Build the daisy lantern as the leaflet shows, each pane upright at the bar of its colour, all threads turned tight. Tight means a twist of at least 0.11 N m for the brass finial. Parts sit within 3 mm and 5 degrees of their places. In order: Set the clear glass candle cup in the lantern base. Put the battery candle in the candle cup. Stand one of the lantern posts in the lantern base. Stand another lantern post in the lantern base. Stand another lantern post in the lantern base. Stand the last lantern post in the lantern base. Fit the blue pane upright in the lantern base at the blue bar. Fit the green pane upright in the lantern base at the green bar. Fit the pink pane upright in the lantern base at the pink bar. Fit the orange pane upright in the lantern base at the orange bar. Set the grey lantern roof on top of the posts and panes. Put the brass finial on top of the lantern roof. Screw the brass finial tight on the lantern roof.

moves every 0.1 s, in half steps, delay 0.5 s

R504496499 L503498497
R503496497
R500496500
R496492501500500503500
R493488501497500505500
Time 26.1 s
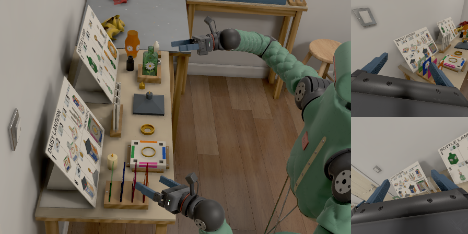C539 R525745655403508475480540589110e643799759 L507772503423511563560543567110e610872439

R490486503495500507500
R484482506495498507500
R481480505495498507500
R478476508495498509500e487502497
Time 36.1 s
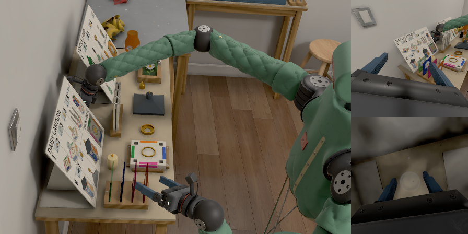C539 R428839658463593499497500600068e561768716 L507773504423511563561543567110e610871439

hold
hold
hold
R502496499500500500493
R502496499500500500504
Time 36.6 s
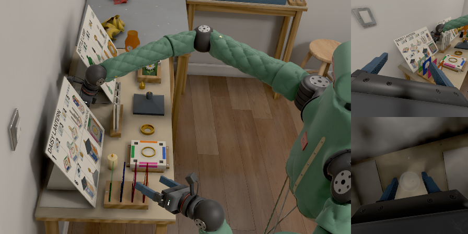C539 R428839658463593499497500600052e561768716 L507773503423511563561543567110e610871439

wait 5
R502480499
R502460499
R506430498e491472489
R510408494e496462493
R514390488e496464493
R520388483e496468493
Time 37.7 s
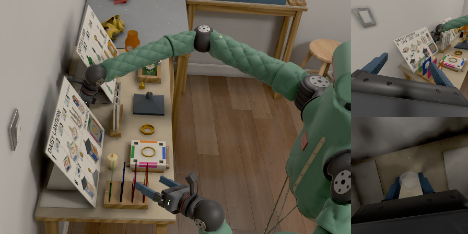C539 R428839658463593499497500600046e561768716 L507773503423511563561543567110e610871439

R529392478e502464496
R537396472
R549404462
R561414454
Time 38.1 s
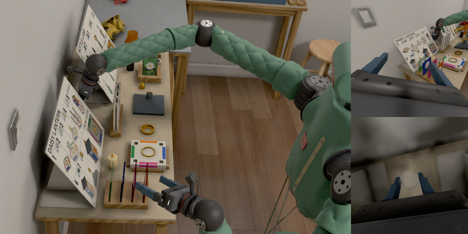C539 R429823658462593499497500600046e562762717 L507772504423511563561543567110e610872439

R571428448
R576442444
R584456438e506478500
R587470435e506480500
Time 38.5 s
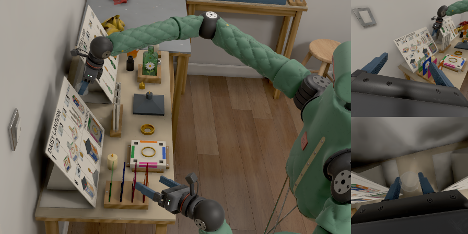C539 R436801653462593499497500600046e565753719 L507773503423511563561543567110e610871439

R588482434e502490499
R590492433e500492497
R588502434
R590508433
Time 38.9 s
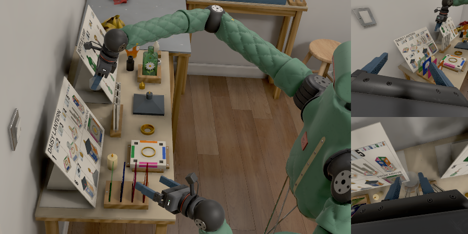C539 R451787641462593499497500600046e569747722 L507773503423511563561543567110e610871439

R590518433
R585528436
R582542439e484508487
R576556444e482508484
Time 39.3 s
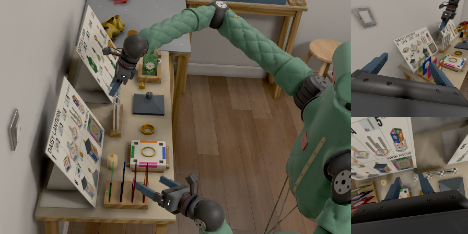C539 R470784627462593499497500600046e573743724 L507773503423511563561543567110e610872439

R567572452
R556584458
R541592471
R530598480e478540487
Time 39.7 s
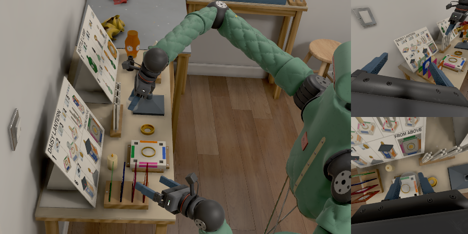C539 R489789613462593499497500600046e572743723 L507773503423511563561543567110e610872439

R518592487
R510576494
R506552498
R504530502
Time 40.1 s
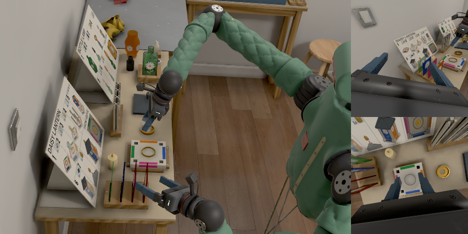C539 R502806603462593499497500600046e569746721 L507773503423511563561543567110e610871439

R503512500
hold
hold
hold
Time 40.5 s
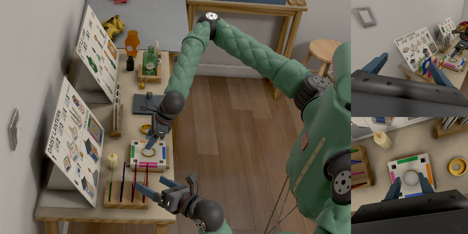C539 R505825601463593499497500600046e566755720 L507773503423511563561543567110e610872439

hold
hold
R501498502
hold
R501498502
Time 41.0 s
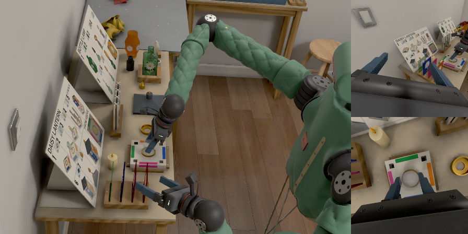C539 R505828601463593499497500600046e565757720 L507773503423511563561543567110e610872439

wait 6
R500498500
R502502499
R502506499
R502508499
R502506499
R502506499
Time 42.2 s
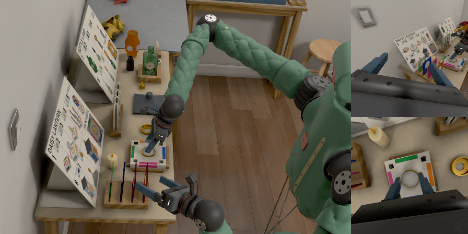C539 R505828601463593499497500600046e566757720 L507773503423511563561543567110e610872439

R503506500e494502492
R503508500
hold
R501502502
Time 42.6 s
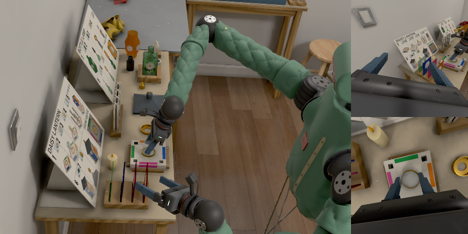C539 R505830601463593499497500600046e565758720 L507773503423511563561543567110e610872439

hold
hold
R503498500
hold
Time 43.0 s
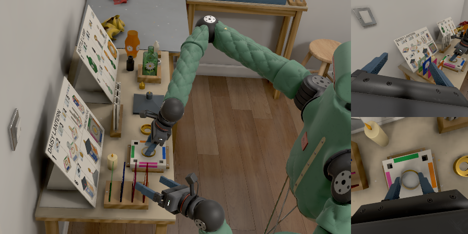C539 R505832601463593499497500600046e565758719 L507773503423511563561543567110e610872439

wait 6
R502496499500500500516
hold
hold
hold
R501498502
hold
hold
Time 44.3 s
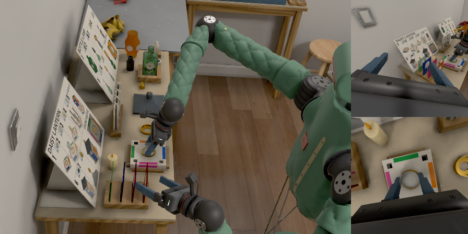C539 R505832601463593499497500600046e565758719 L507773503423511563561543567110e610872439

R503494500
R502482499
R499468498
R492456494501500504500
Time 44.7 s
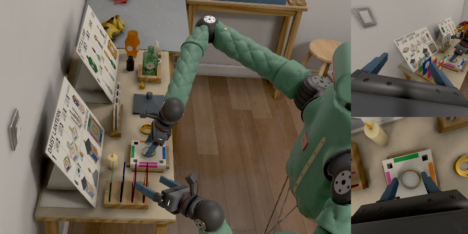C539 R505832601463593499497500600062e565758719 L507773503423511563561543567110e610872439

R481450490500500513497
R461458478500500521500e483486480
R445472468499500530500e473496468
R434482462500500537500e468506465
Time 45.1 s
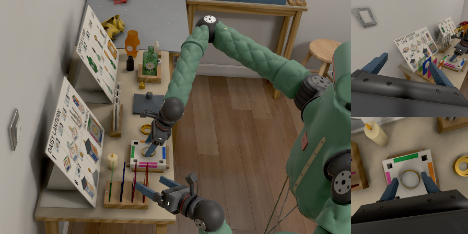C539 R505831601463593499497500600062e565758719 L507773503423511563561543567110e610872439

R432490463499500540500e468514465
R434490462499500540500e466520463
R438490463498500538500e467524460
R449490470499500533500e472522466
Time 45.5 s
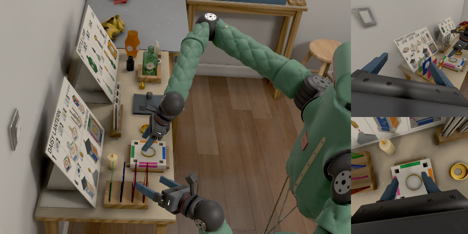C539 R498821598453588499497500600059e563754716 L507772503423511563560543567110e610872439

R459492477499500527500e477522472
R474496485500500518500e483518480
R484496490499500511500e488514486
Re494508492
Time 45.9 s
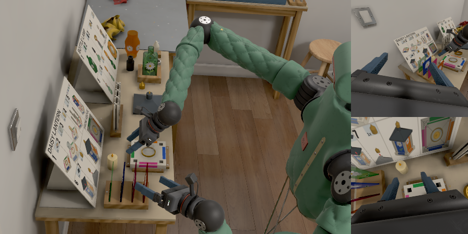C539 R483819589430571499497499600059e556757708 L507773503423511563561543567110e610872439

hold
hold
hold
hold
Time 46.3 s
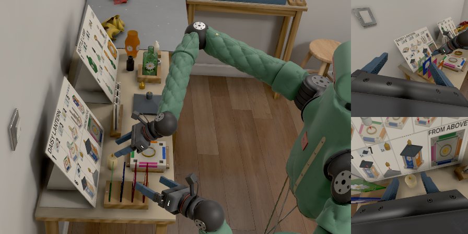C539 R475818585419559498497499600059e553759704 L507773503423511563561543567110e610871439

R498504501
R496516501
R490532501
R486542502e490528488
R486544502e490526488
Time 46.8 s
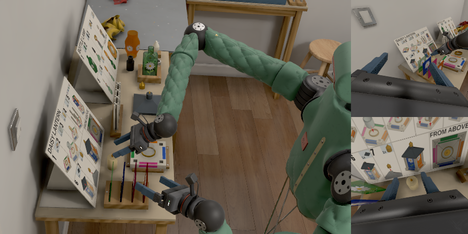C539 R475818584418558498497500600059e553759704 L507773503423511563561543567110e610872439

R488538502e491522489
R493528501e492522491
R497514500e495520494
R500504500e496512495
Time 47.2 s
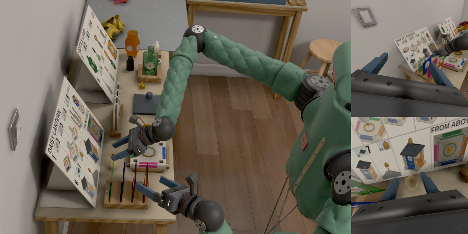C539 R473824585418558498498500600059e552762704 L507773503423511563561543567110e610872439

Re496502495
R501496502500500500473
R503498500
hold
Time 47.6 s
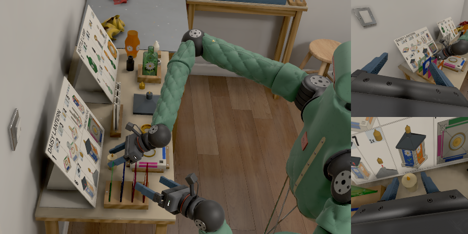C539 R470831585418558498497500600059e551767702 L507773503423511563561543567110e610872439

hold
hold
R500498500500500500493
R500498500500500500504
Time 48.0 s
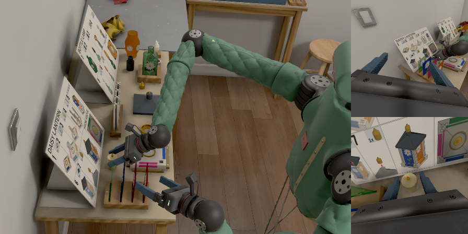C539 R470832585418558498497500600037e551766702 L507773503423511563560543567110e611871439

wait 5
R504482502
R512464505
R535446517
R561436529e528470537
R580438540e538470549
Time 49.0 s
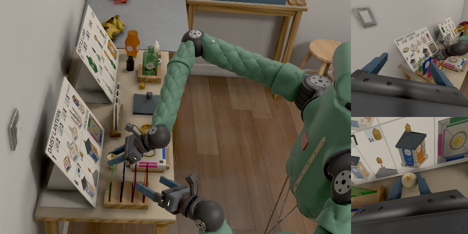C539 R470832585418558498497500600037e551766702 L507773503423511563561543567110e611871439

R590446545e545480556
R591454546e546486555
R589462543e544490549
R571480535e535498539
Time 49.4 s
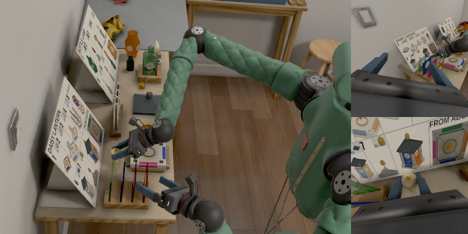C539 R477822588418558498497500600037e555761708 L507773503423511563561543567110e610871439

R556496526e526504528
R530510514e510510512
R512518505e500514503
R503512500
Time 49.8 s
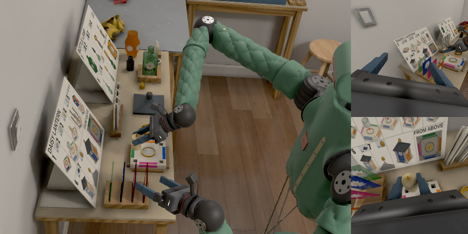C539 R494813596418558498497500600037e563758717 L507772503423511563560543567110e610871439

hold
hold
hold
hold
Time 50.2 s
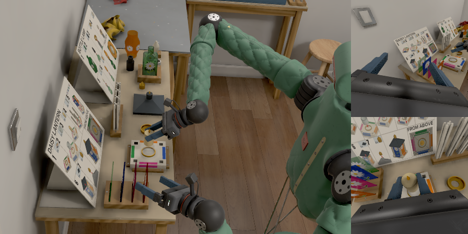C539 R503813601418558498497500600037e569758724 L507772503423511563560543567110e610872439

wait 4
R503500500
R503502500
R503504500
R502506499
R502508499
R502508499
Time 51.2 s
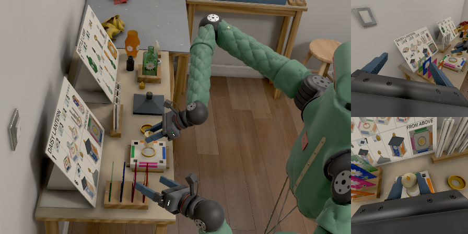C539 R503815601418558498497500600037e569759724 L507773503423511563561543567110e610872439

R503508500
R503508500
R503508500
R502508499
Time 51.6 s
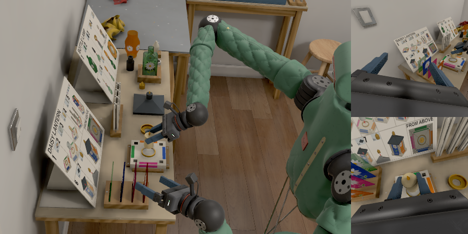C539 R503817601418558498497500600037e569760724 L507773503423511563561543567110e610872439

R500508500
R501508502
R503508500
R503508500e494500492
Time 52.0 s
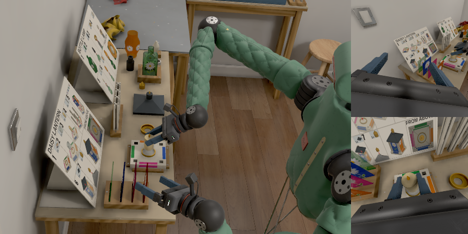C539 R504819601419558498497500600037e569761724 L507773503423511563561543567110e610872439

R502508499e495502497
R502508499499500498500e495504494
Re496508495
R503500500500500500500
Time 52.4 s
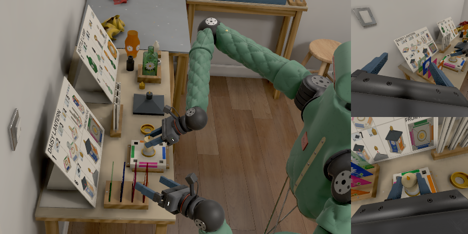C539 R504822601418558498497500600037e568763723 L507773503423511563561543567110e610872439

hold
hold
hold
R503498500500500500500
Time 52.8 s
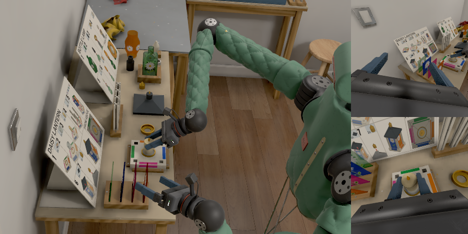C539 R503824601419558498497500600037e568763723 L507773503423511563561543567110e610872439

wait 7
R503498500500500500516
hold
hold
hold
R500496500
hold
hold
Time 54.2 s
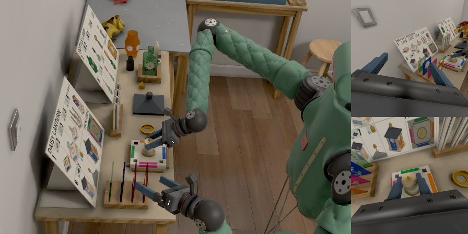C539 R504824601418558498497500600037e568763723 L507773503423511563561543567110e610872439

R502494499
R502484499
R501470502
R494454508
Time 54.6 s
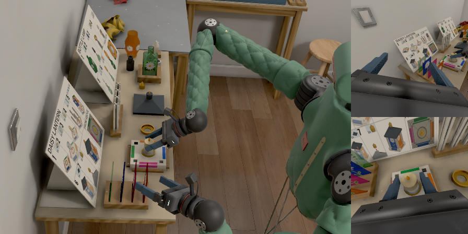C539 R504824601418558498497500600053e568764723 L507773503423511563561543567110e610872439

R483442520500500500481e518472516
R464440541e531474524
R448448559e541482533
R437456571e545490538
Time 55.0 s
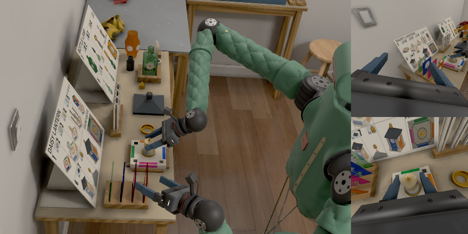C539 R504823601418558498497500600053e568763723 L507773503423511563561543567110e610872439

R434462574e541496533
R434466571500500503500e536500530
R436466570e529500522
R445470562e523500518
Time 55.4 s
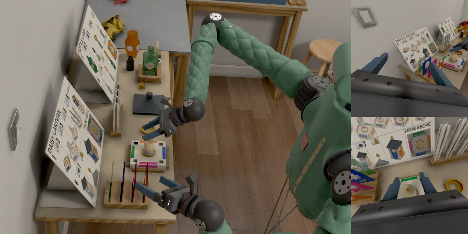C539 R497811608419558498497500600034e576757730 L507772503423511563561543567110e610872439

R453474553e516500513
R469482534e505500503
R483488520
R494492508
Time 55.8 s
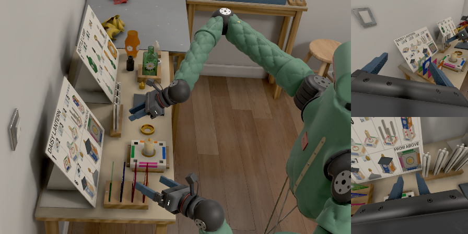C539 R484804621418558498497500600034e583756736 L507773503423511563561543567110e610872439

hold
R503496497
hold
hold
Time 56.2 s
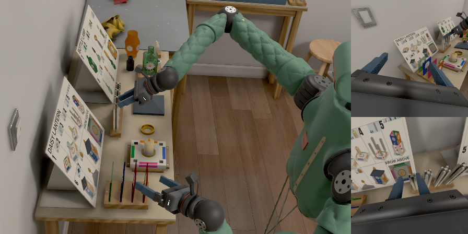C539 R474799633418557498497500600034e589755739 L507773504423511563561543567110e610872439

hold
hold
hold
R503496497
hold
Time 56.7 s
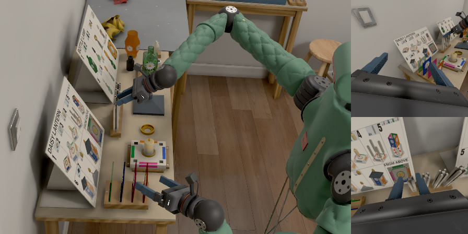C539 R473799634418557498497500600034e589755739 L507773504423511563561543567110e610872439

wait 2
R500504497
R495512497
R490524498
R487534497
R486536496e478512487
R487532497e480506485
R493520498e484508490
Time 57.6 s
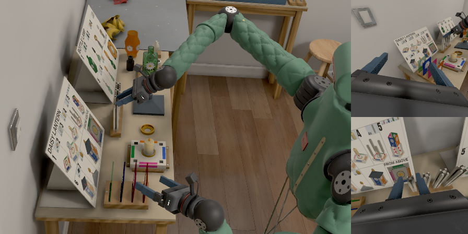C539 R473800634418557498497500600034e588756739 L507772503423511563561543567110e610872439

R497512497e487508490
Re491506495
R502500499
hold
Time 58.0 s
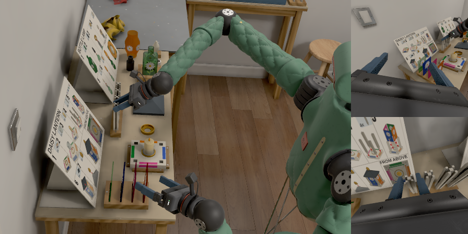C539 R469807633418557498497500600034e586758738 L507772504423511563561543567110e610872439

R503498500500500500466
R502496499
hold
hold
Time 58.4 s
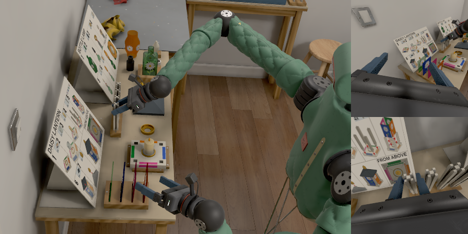C539 R468810633418557498497500600034e585759737 L507772503423511563560543567110e610871439

hold
hold
hold
hold
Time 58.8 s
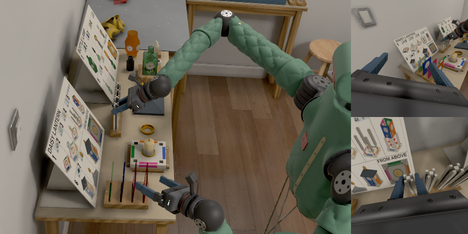C539 R468810633418557498497500600019e585759737 L507773504423511563561543567110e610872439

R502484499
R503468497
R505452493e494478492
R510444484
R522450455
R536464428
R542480413e449480454
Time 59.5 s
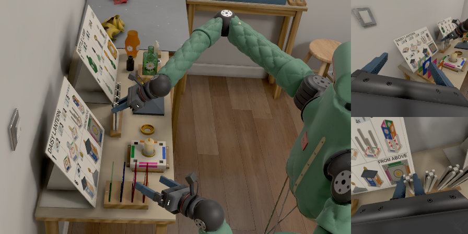C539 R468808633418557498497500600019e585759737 L507773504423511563561543567110e610872439

R547490406e443480448
R548492405e440488444
R548494408e439492439
R546498409e439494436
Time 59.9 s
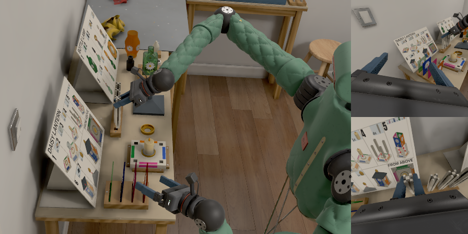C539 R472798627418557498497500600019e584755736 L507772503423511563560543567110e610872439

R544502413e443492438
R535512429e451500445
R527522446e459512454
R515526472e474516472
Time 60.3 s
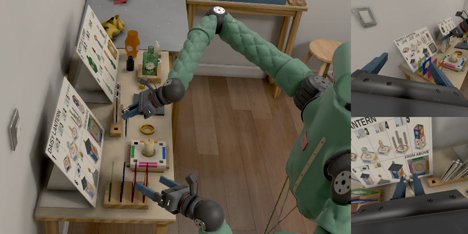C539 R481797607418557498498500600019e573751726 L507773503423511563561543567110e610872439

R505520493
R503510503
hold
hold
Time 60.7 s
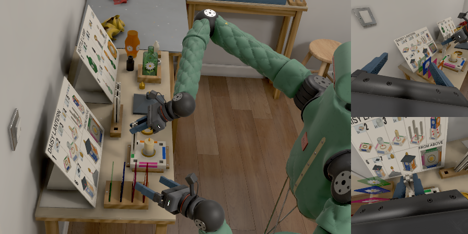C539 R490800589418557498497500600019e560749712 L507773503423511563561543567110e610872439

hold
hold
hold
hold
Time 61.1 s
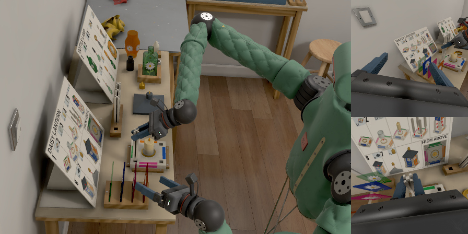C539 R491803588418557498497500600019e559751711 L507773503423511563561543567110e610872439

R503498503
hold
hold
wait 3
R501496502
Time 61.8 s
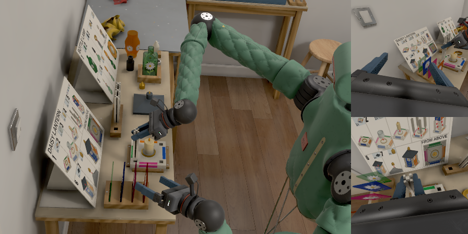C539 R491803588418557498497500600019e559751711 L507773503423511563561543567110e610872439

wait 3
R503498500
R503500500
R503504500
R503506500
R503506500
R501506502
R501506502
R501506502
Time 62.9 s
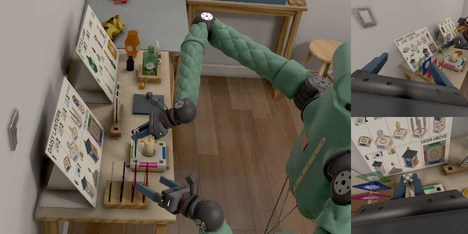C539 R491804588418557498497500600019e559751711 L507773503423511563561543567110e610872439

R501508502
R501506502
R503506500
R503508500
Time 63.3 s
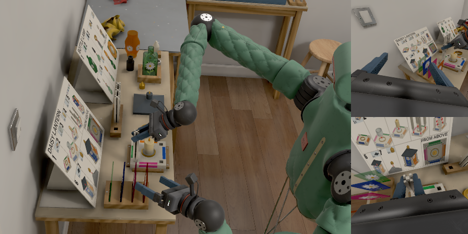C539 R491806588418557498497500600019e559753712 L507773503423511563561543567110e610872439

R503508500
R501506502e495506494
R501504502e496502495
hold
